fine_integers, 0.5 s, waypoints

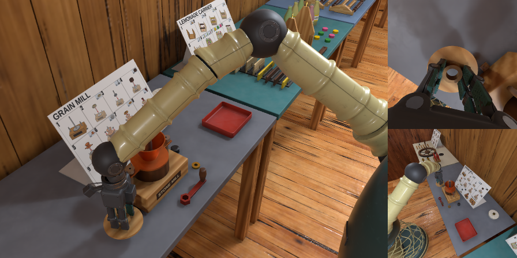R 791 100 73, -1 0 -100, 17 -98 0, 38. Base. Camera 398 615 903, 25 -73 -63, -95 -33 0
79095,10036,7274,-31259,-2755,130,3808,0,0,0

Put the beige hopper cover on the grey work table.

79045,10328,2574,-31238,-2753,47,0,3,3,2
